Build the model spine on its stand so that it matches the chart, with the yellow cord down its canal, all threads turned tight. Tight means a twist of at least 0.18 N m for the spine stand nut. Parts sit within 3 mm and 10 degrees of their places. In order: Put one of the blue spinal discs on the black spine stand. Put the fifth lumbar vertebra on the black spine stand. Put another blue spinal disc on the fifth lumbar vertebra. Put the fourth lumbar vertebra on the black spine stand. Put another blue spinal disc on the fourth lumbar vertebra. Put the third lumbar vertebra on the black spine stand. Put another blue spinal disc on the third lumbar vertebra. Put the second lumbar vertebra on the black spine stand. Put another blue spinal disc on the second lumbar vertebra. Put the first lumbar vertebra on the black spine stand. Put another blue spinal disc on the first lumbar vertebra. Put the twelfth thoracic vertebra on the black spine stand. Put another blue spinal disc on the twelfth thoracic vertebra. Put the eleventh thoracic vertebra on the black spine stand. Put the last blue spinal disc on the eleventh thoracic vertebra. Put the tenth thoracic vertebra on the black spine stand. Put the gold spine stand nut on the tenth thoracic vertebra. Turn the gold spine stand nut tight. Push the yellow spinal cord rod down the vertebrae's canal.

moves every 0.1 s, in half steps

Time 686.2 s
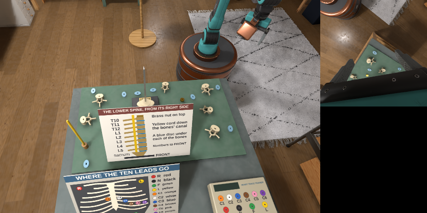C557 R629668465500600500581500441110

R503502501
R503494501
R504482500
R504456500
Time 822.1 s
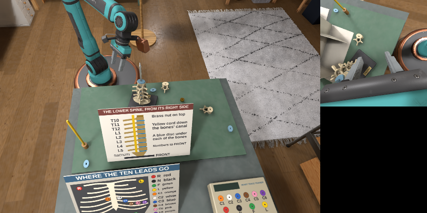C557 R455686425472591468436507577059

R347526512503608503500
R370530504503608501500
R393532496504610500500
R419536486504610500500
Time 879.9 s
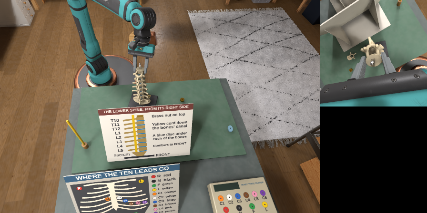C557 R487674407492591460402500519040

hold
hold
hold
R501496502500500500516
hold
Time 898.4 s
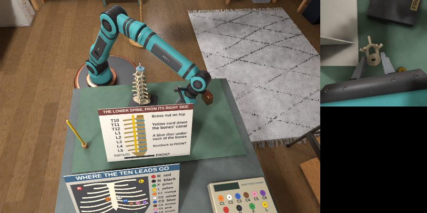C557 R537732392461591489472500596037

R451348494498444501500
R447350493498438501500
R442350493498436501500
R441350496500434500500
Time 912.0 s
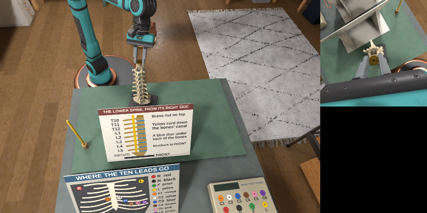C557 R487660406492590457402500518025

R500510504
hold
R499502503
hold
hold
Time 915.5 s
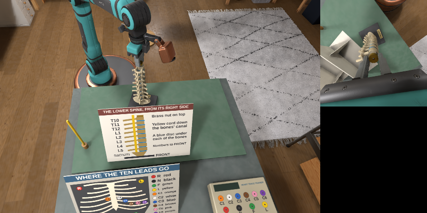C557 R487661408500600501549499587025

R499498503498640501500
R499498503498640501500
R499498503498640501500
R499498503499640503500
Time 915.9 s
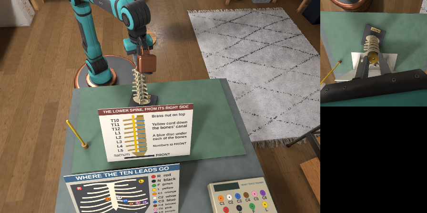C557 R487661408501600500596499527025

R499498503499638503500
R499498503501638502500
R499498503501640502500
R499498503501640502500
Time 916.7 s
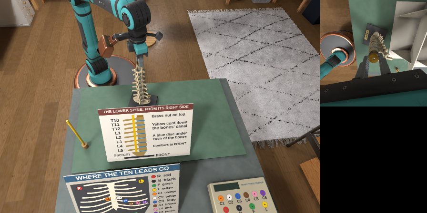C557 R487661408500600500525500403025

R499498503501636502500
R499498503500624500500
R499498503500602500500
R499498503500568500500
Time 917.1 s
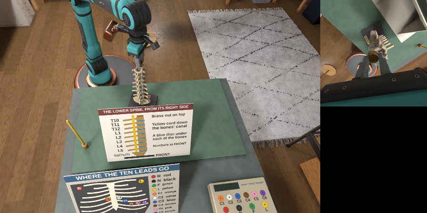C557 R487661408500600500455500411025

hold
hold
hold
hold
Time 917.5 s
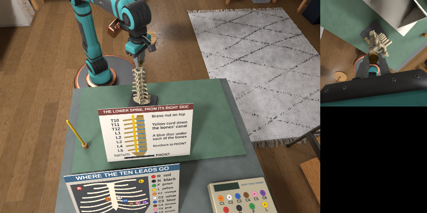C557 R487661408500600500442500418025

R499498503500486500510
R499498503500466500508
R499498503500428500500
R500498504500394500500
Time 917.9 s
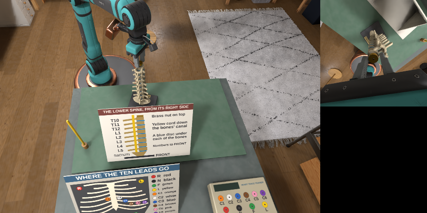C557 R487661408500600500456500410033

R500498504500372500500
R500498504500362500500
R499496503500360500500
R499496503500358500500
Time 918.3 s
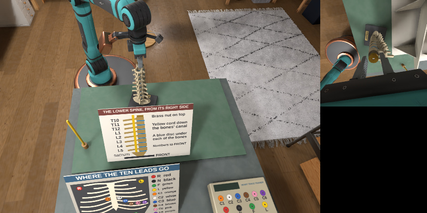C557 R487661408500600501528501404033

R499496503498360501500
R500498504497360499500
R500498504499360498500
R500498504499360498500
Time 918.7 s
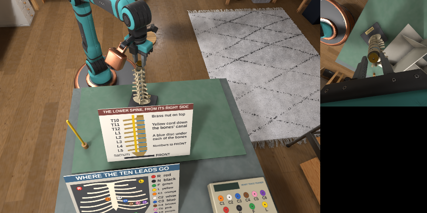C557 R487661408500600500588500453033

R499498503500360500500
R499498503499360498500
R499496503499358498500
R499496503499358498500
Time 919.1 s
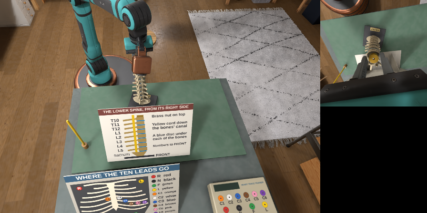C557 R487661408500600500595500531033

R499496503499360498500
R499498503500360500500
R499498503500360500500
R499498503500360500500
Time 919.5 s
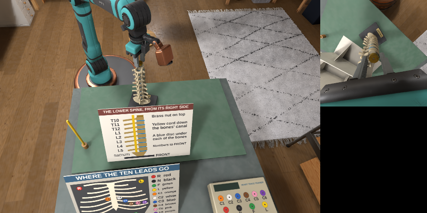C557 R487661408500600500544500590033

R500498504500360500500
R500498504500360500500
R500498504500358500500
R501498502502358499500
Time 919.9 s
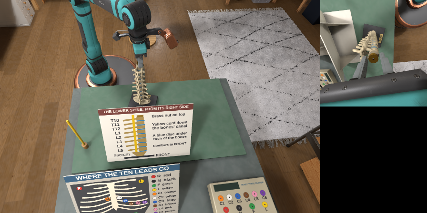C557 R487661408500600499467501594033

R499496503502360499500
R499496503502362499500
R499498503500376500500
R499498503500396500500
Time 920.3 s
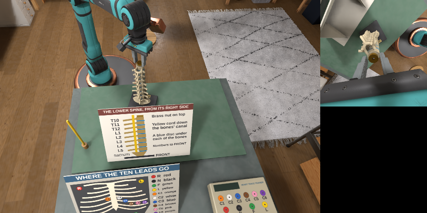C557 R487661408501600500410501544033

R501498502500434500500
R501498502501466502500
hold
R500498504
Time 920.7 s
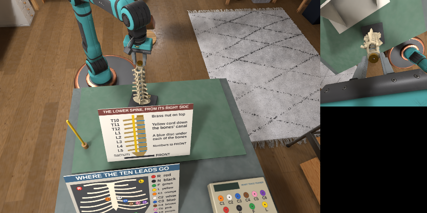C557 R487661408500600501401500515033

hold
hold
hold
R499498503500514500486
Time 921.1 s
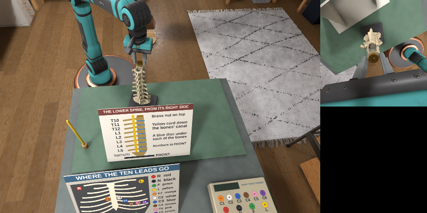C557 R487661408500600501401500515033

R499498503500534500500
R499496503500572500500
R499496503498606501500
R499496503498630501500
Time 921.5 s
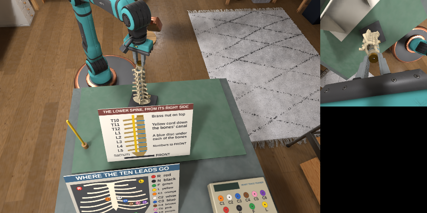C557 R487661408500600501411500545024

R499496503498638501500
R499496503499640498500
R499498503499640498500
R499498503497640499500
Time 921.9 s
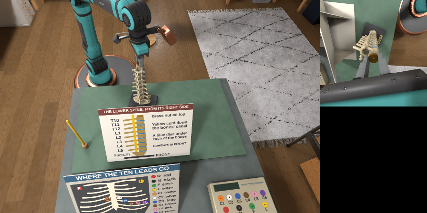C557 R487661408500600501469499595024

R499496503498640501500
R499498503498640501500
R499498503498640501500
R499498503498642501500
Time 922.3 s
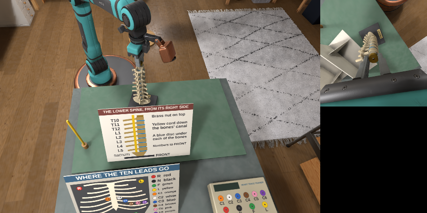C557 R487661408500600500537499593024

R499496503498642501500
R499498503498642501500
R499498503499640503500
R499498503499640503500
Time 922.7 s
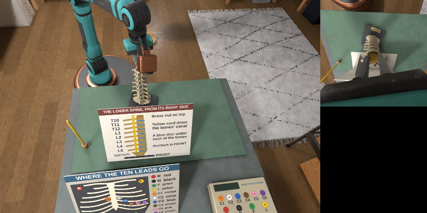C557 R487661408501600500596499528024

R499496503501640502500
R499498503501640502500
R499498503501640502500
R499498503501640502500
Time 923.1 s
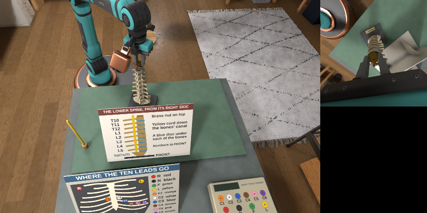C557 R487661408500600500587500451024

R499498503501640502500
R499498503501640502500
R499498503501642502500
R499498503501642502500
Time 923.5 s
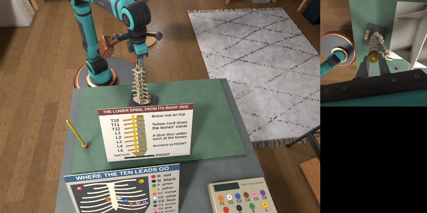C557 R487661408500600500526500404024

R499496503501638502500
R499498503500624500500
R499498503500602500500
R499498503500568500500
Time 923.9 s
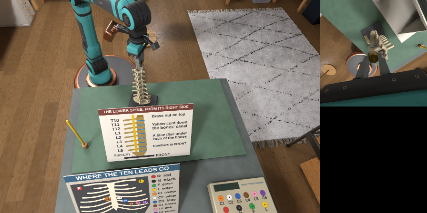C557 R487661408500600500456500410024

hold
hold
hold
hold
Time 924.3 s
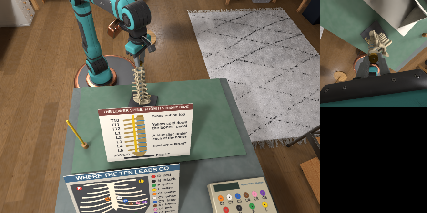C557 R487661408500600500443500418024

R499496503500486500510
R499496503500466500500
R499496503500428500500
R500498504500396500500
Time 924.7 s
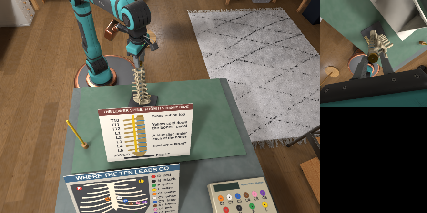C557 R487661408500600500463500407034

R500498504500372500500
R500498504500362500500
R499498503500360500500
R499498503498358501500
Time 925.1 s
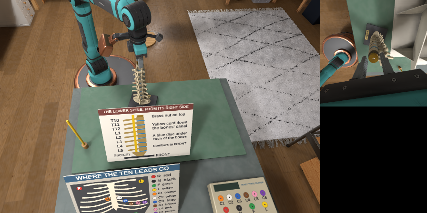C557 R487661408500600501538501407034

R499498503497358499500
R500496504499358498500
R500496504499360498500
R499498503500360500500
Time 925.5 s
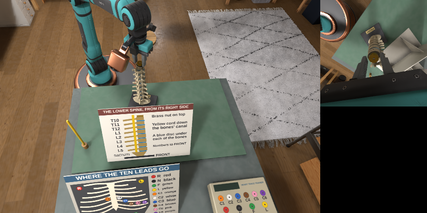C557 R487661408500600501593500463034

R499498503499360498500
R499498503499360498500
R500496504499360498500
R500496504499360498500
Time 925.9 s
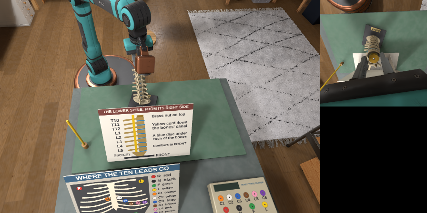C557 R487661408500600500592500540034

R500498504500360500500
R499498503500360500500
R501498502500360500500
R501498502499360498500
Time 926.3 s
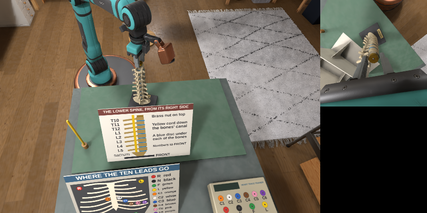C557 R487661408500600500535500594034

R499498503499360498500
R499498503500360500500
R499496503500360500500
R499496503500358500500
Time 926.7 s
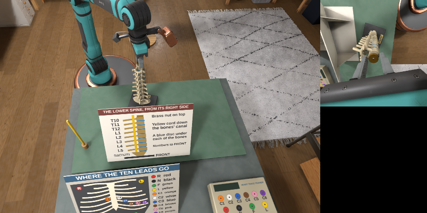C557 R487661408500600499458501591034

R499498503502358499500
R500498504501362502500
R500498504501376502500
R502498504501398502500
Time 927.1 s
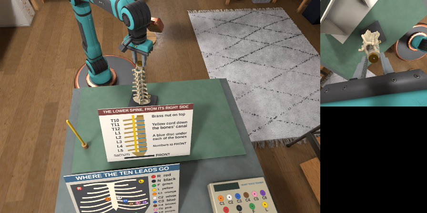C557 R487661408500600500407500537034

R499496503500434500500
R499498503500466500500
hold
hold
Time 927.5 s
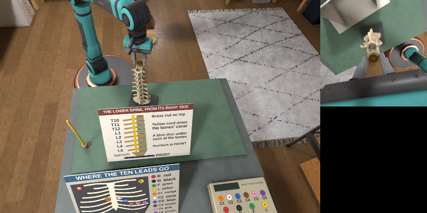C557 R487661408500600500401500515034

hold
hold
R499496503500516500486
R499496503500534500500
R499498503500572500500
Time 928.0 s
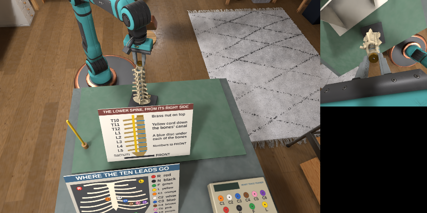C557 R487661408500600500403500526025

R499498503500604500500
R499498503500628500494
R499498503500638500500
R499498503500640500500
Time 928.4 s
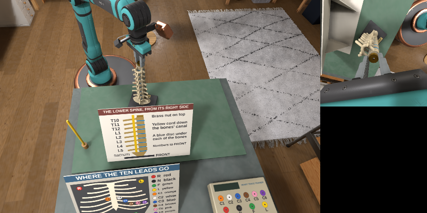C557 R487661408500600500442500582025

R499498503500642500500
R499498503500642500500
R499496503498642501500
R499496503498640501500
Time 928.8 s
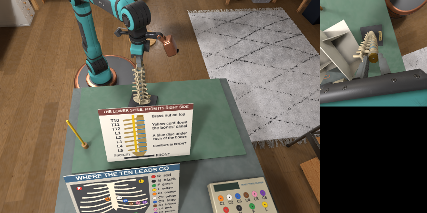C557 R487661408500600501519499598025

R499498503498640501500
R499496503498640501500
R499496503498640501500
R499496503498640501500
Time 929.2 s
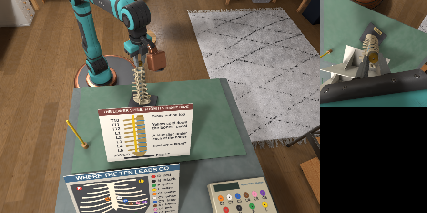C557 R487661408501600500583499555025

R499498503498640501500
R499496503499640503500
R499496503501640502500
R499496503501642502500
